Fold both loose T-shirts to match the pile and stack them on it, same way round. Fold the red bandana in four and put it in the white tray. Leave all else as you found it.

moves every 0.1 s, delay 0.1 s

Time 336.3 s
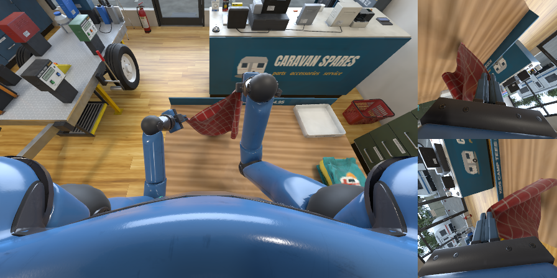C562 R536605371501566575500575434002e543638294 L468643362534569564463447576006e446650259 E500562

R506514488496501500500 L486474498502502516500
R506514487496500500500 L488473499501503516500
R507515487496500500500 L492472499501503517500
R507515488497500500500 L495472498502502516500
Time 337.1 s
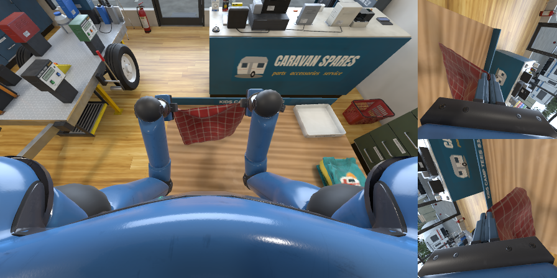C562 R541617361501573568499568427002e547644283 L459621360505574567497433574006e450645279 E500562

R501503498 L499494500500500503500
L500498500
hold
R500499499
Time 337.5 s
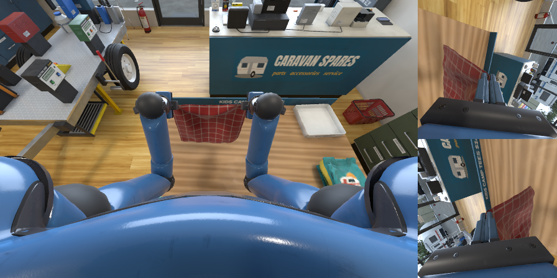C562 R542618360501574567499567426002e548644281 L459618360501574567501433574005e451644282 E500562

hold
hold
hold
hold
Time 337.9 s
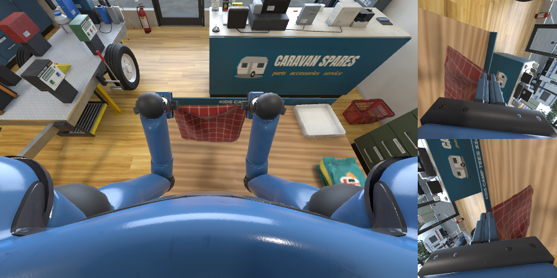C562 R542618359501574567499567426002e548644281 L459618360501574567501433574005e451644282 E500562

hold
hold
hold
hold
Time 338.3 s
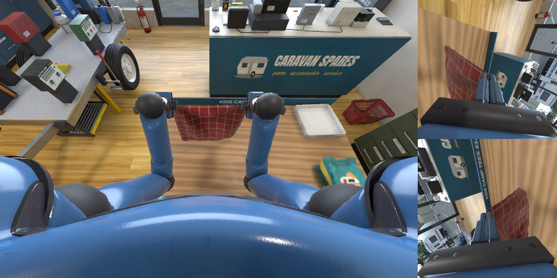C562 R542618359501574567499567426002e548644281 L459618360501574567501433574006e451644282 E500562

hold
hold
hold
hold
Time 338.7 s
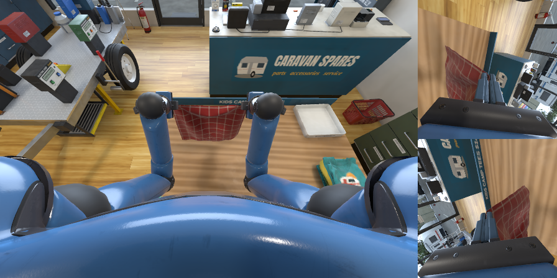C562 R542618359501574567499567426002e548644281 L459618360501574567501433574006e451644282 E500562

hold
hold
hold
hold
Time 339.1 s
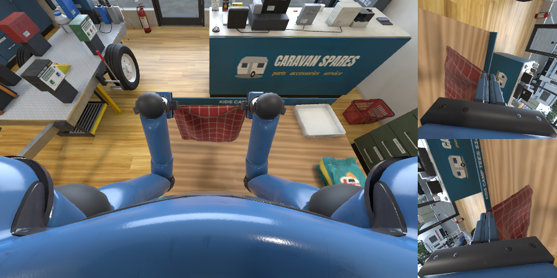C562 R542618359501574567499567426002e548644281 L459618360501574567501433574006e451644282 E500562

hold
hold
hold
hold
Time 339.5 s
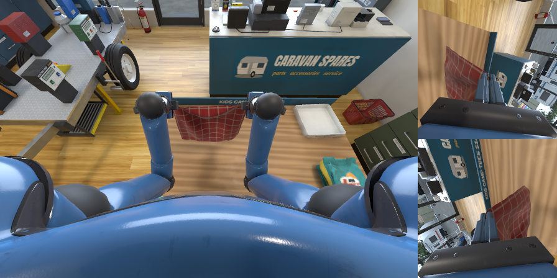C562 R542618359501574567499567426002e548644281 L459618360501574567501433574006e451644282 E500562

hold
hold
hold
hold
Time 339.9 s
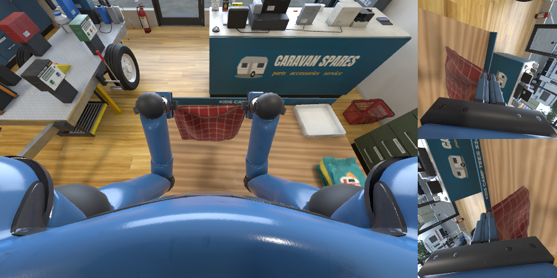C562 R542618359501574567499567426002e548644281 L459618360501574567501433574006e451644282 E500562

hold
hold
hold
hold
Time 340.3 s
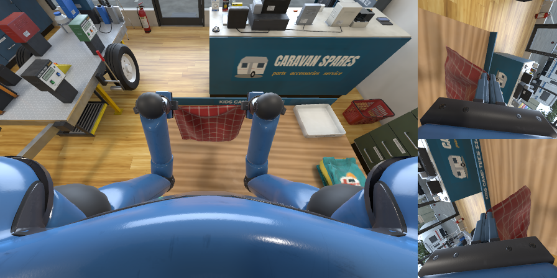C562 R542618359501574567499567426002e548644281 L459618360501574567501433574006e451644282 E500562

hold
hold
hold
B499499500
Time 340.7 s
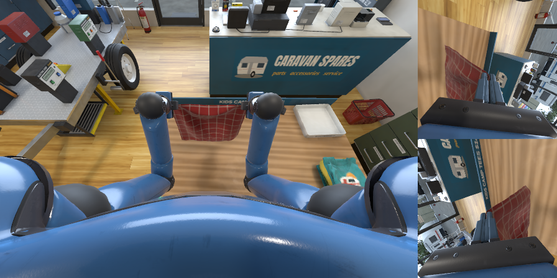C562 R542618359501574567499567426002e548644281 L459618360501574567501433574006e451644282 E500562

B493495500
B484489500
B474483500
B466478499
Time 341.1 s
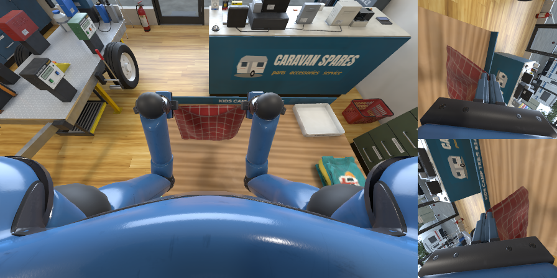C562 R543619359501574567499567426002e549644279 L460619360501575567501433575006e453644280 E500562

B461474499
B459472499
B459472499
B462474499
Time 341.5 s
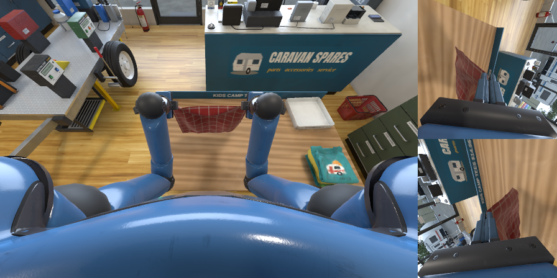C562 R542618360501574568499568426002e548645282 L459618361501574567501433574006e451644283 E500562

B467478500
B474483500
B482488499
B492494499
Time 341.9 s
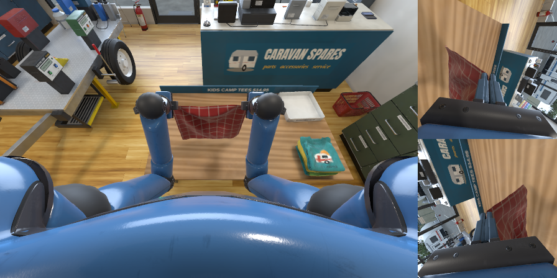C562 R542618360501574568499568426002e547645282 L459618361500574567501433574006e451644283 E500562

hold
hold
hold
hold
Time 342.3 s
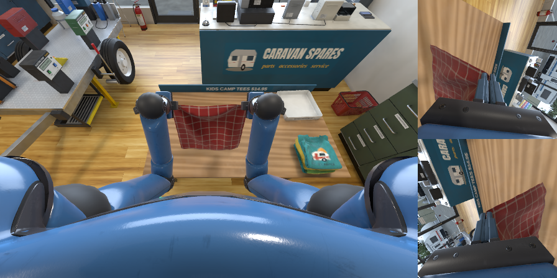C562 R542618359501574567499567426002e548644281 L459618360501574567501433574006e451644282 E500562

hold
hold
hold
hold
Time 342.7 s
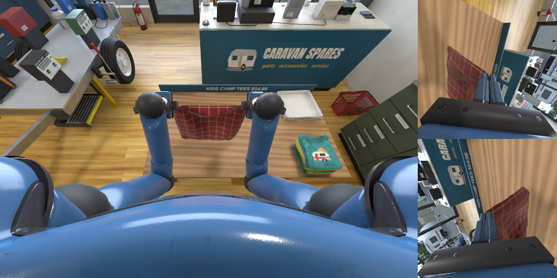C562 R542618360501574568499568426002e548644282 L459618361500574567502433574006e451644283 E500562

hold
hold
hold
hold
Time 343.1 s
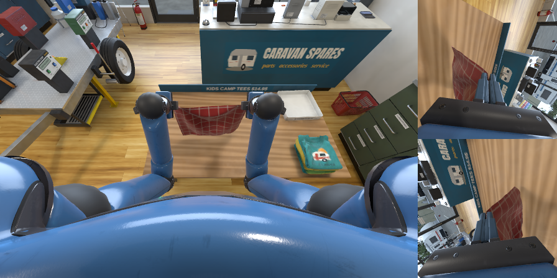C562 R542618359501574567499567426002e548644281 L459618360501574567501433574006e452644282 E500562

hold
hold
hold
hold
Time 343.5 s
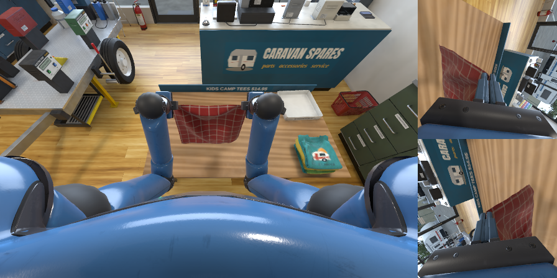C562 R542618360501574567499567426002e548644281 L459618360501574567501433574006e451644283 E500562

hold
R500503500 L500502500
R500508500 L500506500
R501513501501500500500 L500509501501500500500
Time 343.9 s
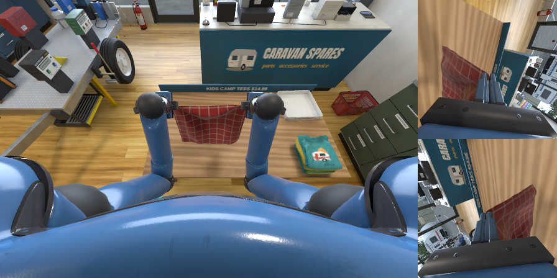C562 R542619360501574567499567426002e548645280 L459619360501574567501433574005e451644282 E500562

R501516502 L499512501
R501520504501500500500 L499516503502500500500
R501523506501499500500 L499519506
R500524510 L499519510
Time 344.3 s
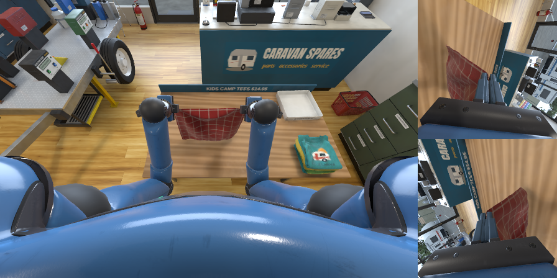C562 R543626361501573568499568427002e549647273 L459624361501573568501432573006e450646276 E500562

R500522514 L500518514
R500518519 L500516519
R500515522499500500500 L500514522499499500500
R500512523498500500500 L500513523498499500500
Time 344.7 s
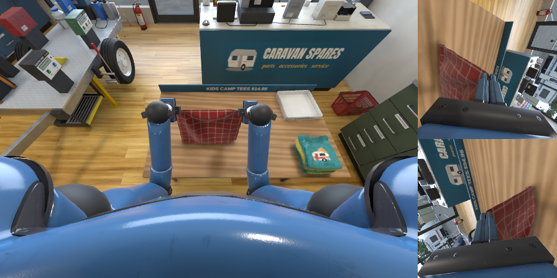C562 R543636367500573568500568427002e550648270 L459632368501573569501431573006e449647273 E500562

R500512523497500500500 L500513523497500500500
R500512523497500500500 L500512523497501500500
R500512522497500500500 L500513522497500500500
R500513521496500500500 L500514521496500500500
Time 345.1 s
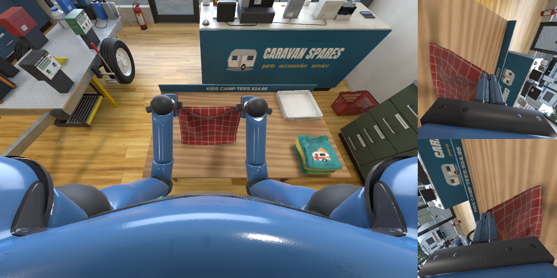C562 R543641377500576565500565424002e550646276 L459638378500576565501435576005e449645279 E500562

R500514521496500500500 L500514521496500500500
R500515521497500500500 L500514521497500500500
R500515521497500500500 L499515521497500500500
R500516520496500500500 L499515521497500500500
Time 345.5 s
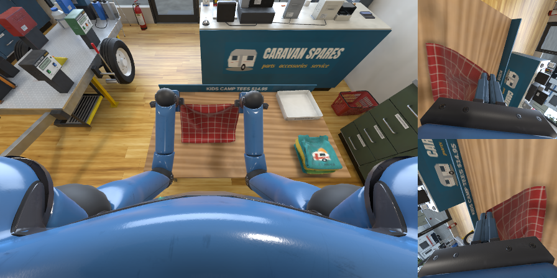C562 R543648387500579561500561421002e549644283 L459645387500579561501439579006e450643286 E500562

R500516520496500500500 L500516520496500500500
R500516520496500500500 L501516520496500500500
R500516520496500500500 L500516520496500499500
R500517519496500500500 L500517519496500499500
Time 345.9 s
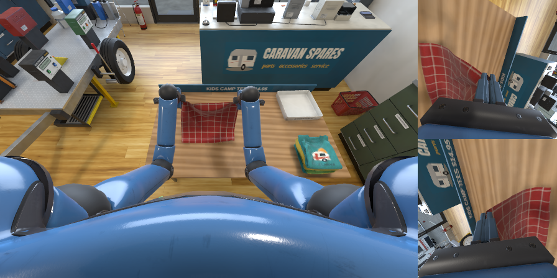C562 R543656397500583555500555417002e549639293 L459653398500583555501445583006e450638295 E500562

R500517519496500500500 L500517518496500500500
R500517518496500500500 L500517518496500500500
R500517518496500500500 L500517519496500500500
R500518518496500500500 L500518518496500500500
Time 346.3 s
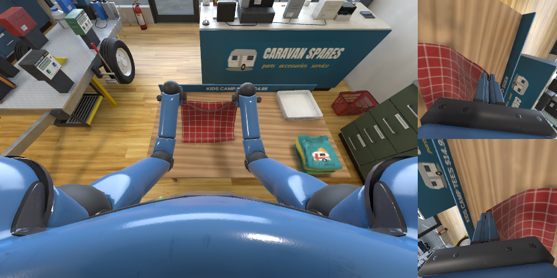C562 R543663405500586550500550414002e549636299 L459660405501586550500450586006e451635301 E500562

R500518518496500500500 L500518518497500500500
R500518518496500500500 L499518518497500500500
R500517517497500500500 L500518518497500500500
R500515515498500500500 L500516515497500500500
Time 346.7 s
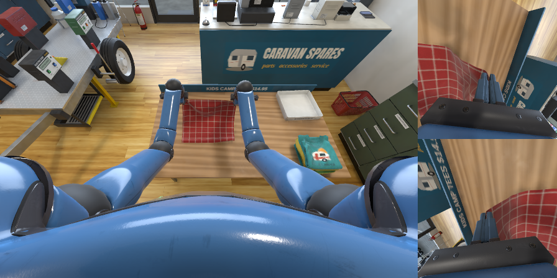C562 R543672413500590544500544410002e549629308 L459668414501589545500455589006e451629309 E500562

R500513512498500500500 L500513511497500500500
R500510508498500500500 L501509508
R501506505 L500506505499500500500
R501503502499500500500 L500503502
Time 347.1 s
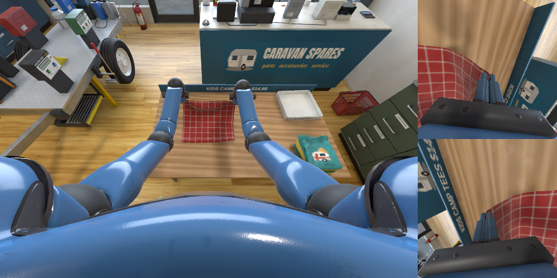C562 R543678419500591541500541409002e548623314 L459675419500591541500459591006e451622315 E500562

hold
hold
hold
hold
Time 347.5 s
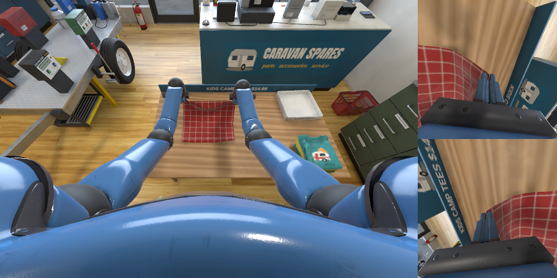C562 R543679419500591540500540409002e548621316 L459676420500591541500459591006e451621317 E500562

hold
L501499500
hold
hold
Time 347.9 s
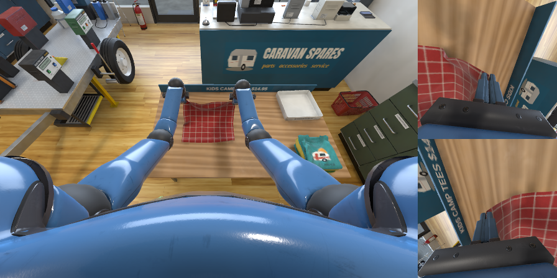C562 R543679419500591540500540409002e549621316 L459676420500591541500459591006e452621317 E500562

hold
hold
hold
hold
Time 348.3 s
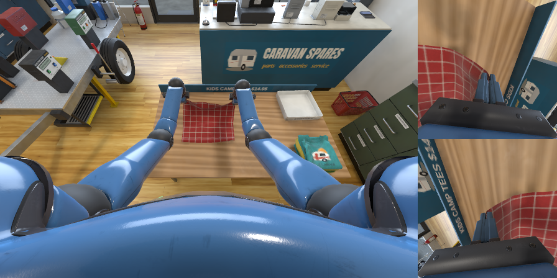C562 R543679419500591540500540409002e548621316 L459676420500591541500459591006e451621317 E500562

hold
hold
hold
hold
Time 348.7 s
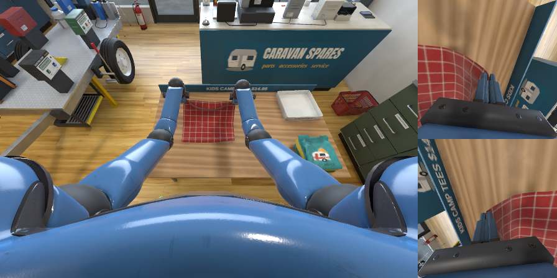C562 R543679419500591540500540409002e548621316 L459676420500591541500459591006e451621317 E500562

hold
hold
hold
hold
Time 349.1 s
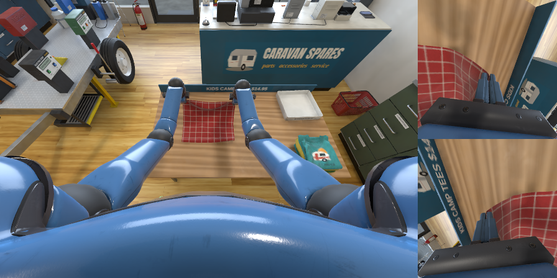C562 R543679419500591540500540409002e548621316 L459676420500591541500459591006e451621317 E500562

hold
hold
hold
hold
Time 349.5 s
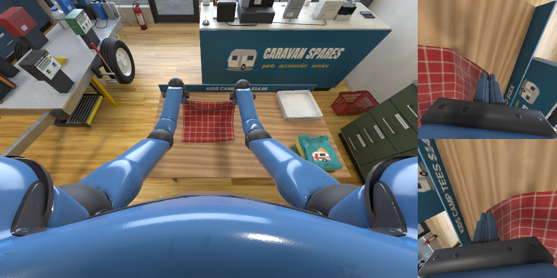C562 R543679419500591540500540409002e548621316 L459676420500591541501459591006e451621316 E500562

hold
hold
hold
hold
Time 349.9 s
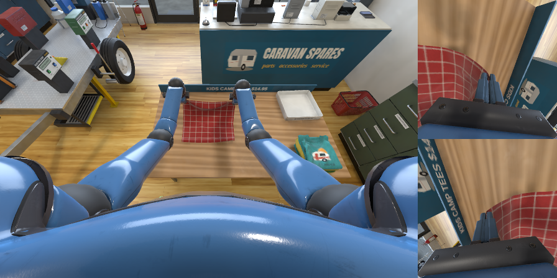C562 R543679419500591540500540409002e548621316 L459676420500591541501459591006e451621316 E500562

hold
hold
hold
hold
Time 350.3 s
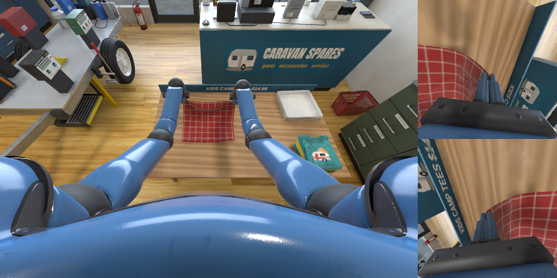C562 R543679419500591540500540409002e548621316 L459676420500591541501459591006e451621316 E500562

hold
hold
hold
hold
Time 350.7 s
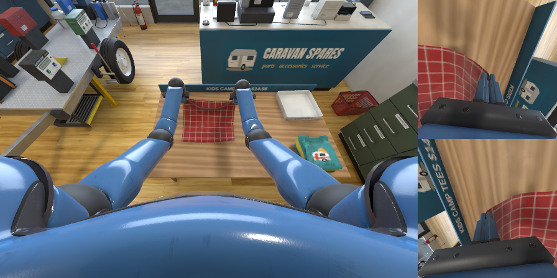C562 R543679419500591540500540409002e548621316 L459676420500591541500459591006e451621317 E500562

hold
hold
hold
hold
